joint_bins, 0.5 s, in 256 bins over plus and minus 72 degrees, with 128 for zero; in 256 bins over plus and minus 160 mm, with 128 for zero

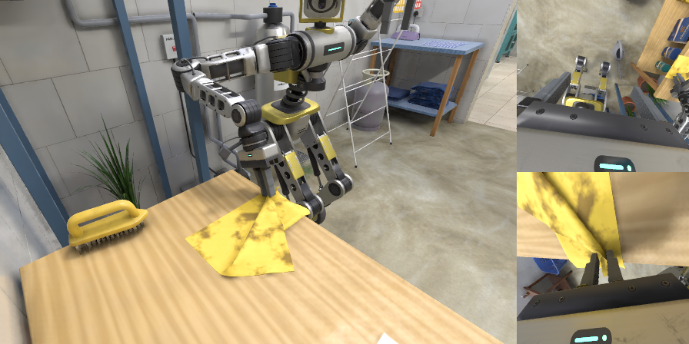R joints 103 117 -113 118 -106 57 94, 307 -510 23, 42 -5 -90, -91 -2 -42, 15. L joints 143 2 -101 74 -37 98 -109, 338 -50 372, 0 0 -100, 0 -100 0, 110. Torso joints 315. Camera 731 -903 459, -64 54 -54, 66 75 -3

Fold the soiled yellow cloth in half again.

129 133 145 130 139 145 116 38 128 128 128 128 128 128 128 255 128
